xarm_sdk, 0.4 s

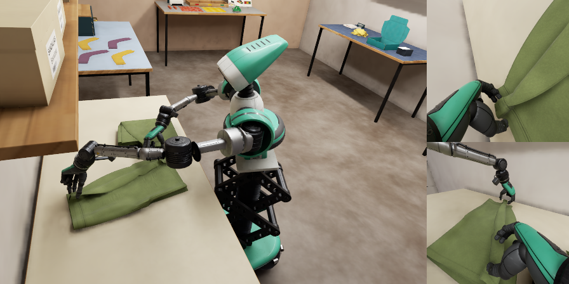R 450 55 870, -24 52 -82, 82 56 11, 52, tips 15 13 125, 24 80 126, 6 81 126, -10 40 66, -22 39 60. L 733 319 852, 12 47 -87, -65 70 29, 45, tips 15 -17 125, 24 -77 126, 7 -77 126, -10 -40 66, -21 -39 59. Base. Camera 276 1220 1748, -6 -83 -56, -100 1 9
right.set_servo_cartesian([449.5, 54.9, 870.1, 172.2, -33.9, 128.6])
right.set_gripper_position(463)
right.move_thumb(15.0, 13.2, 124.7)
right.move_index(23.5, 80.4, 125.6)
right.move_middle(6.3, 80.6, 125.8)
right.move_ring(-10.1, 40.1, 66.0)
right.move_little(-21.6, 38.9, 59.5)
left.set_servo_cartesian([732.7, 319.0, 851.7, 161.4, 22.8, -144.7])
left.set_gripper_position(403)
left.move_thumb(14.6, -16.7, 124.6)
left.move_index(23.5, -77.2, 125.5)
left.move_middle(6.7, -77.2, 125.6)
left.move_ring(-9.9, -40.3, 66.0)
left.move_little(-21.0, -39.5, 59.0)
base.move(0.0, 0.0, 0.0)

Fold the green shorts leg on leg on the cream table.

right.set_servo_cartesian([454.3, 82.5, 872.5, 173.5, -24.6, 130.3])
right.set_gripper_position(561)
right.move_thumb(14.9, 8.6, 124.7)
right.move_index(23.6, 85.1, 125.6)
right.move_middle(6.3, 84.8, 125.9)
right.move_ring(-10.2, 40.0, 66.0)
right.move_little(-21.4, 39.5, 59.6)
left.set_servo_cartesian([732.2, 322.2, 852.9, 168.8, 21.0, -145.1])
left.set_gripper_position(443)
left.move_thumb(14.6, -14.7, 124.6)
left.move_index(23.5, -79.2, 125.5)
left.move_middle(6.7, -79.2, 125.6)
left.move_little(-21.5, -39.6, 58.5)
